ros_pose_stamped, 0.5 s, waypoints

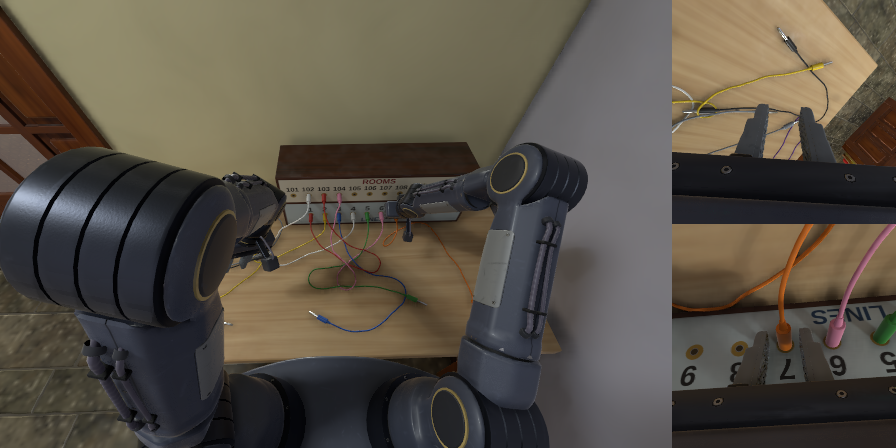R 631 -203 71, 50 2 -87, -4 100 0, 28. L 356 233 224, -8 46 -89, -50 75 43, 29. Base. Head 0 52. Camera 48 -1 773, 61 0 -79, 0 -100 0
right_pose: {position: {x: 0.6306, y: -0.2032, z: 0.0711}, orientation: {x: -0.017, y: 0.966, z: 0.005, w: 0.259}}
right_gripper: {position: 0.0284}
left_pose: {position: {x: 0.3557, y: 0.2329, z: 0.2238}, orientation: {x: -0.263, y: 0.935, z: 0.237, w: 0.025}}
left_gripper: {position: 0.0287}
base: {forward: 0.0000, left: 0.0000, turn_left: 0.000}
head: {pan: 0.001, tilt: 0.909}

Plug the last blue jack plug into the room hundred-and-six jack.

right_pose: {position: {x: 0.6307, y: -0.2026, z: 0.0712}, orientation: {x: -0.017, y: 0.966, z: 0.005, w: 0.259}}
left_pose: {position: {x: 0.3351, y: 0.0628, z: 0.1588}, orientation: {x: -0.355, y: 0.922, z: 0.096, w: 0.123}}
base: {forward: 0.0001, left: 0.0000, turn_left: 0.000}
